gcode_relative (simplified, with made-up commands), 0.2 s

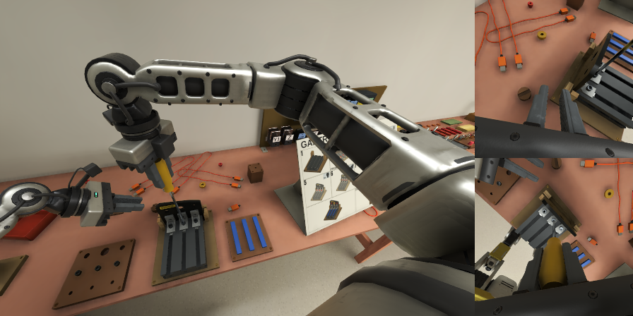R 416 19 270, 0 -1 -100, 77 -64 0, 25. L 488 126 130, 15 -70 -70, -98 -20 -1, 18. Base. Camera 118 -35 539, 70 -31 -64, -41 -91 0

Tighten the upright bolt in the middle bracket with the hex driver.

T1 G91 G1 X0.8 Y1.8 Z0.4 A0.0 B0.0 C0.0 S15.5
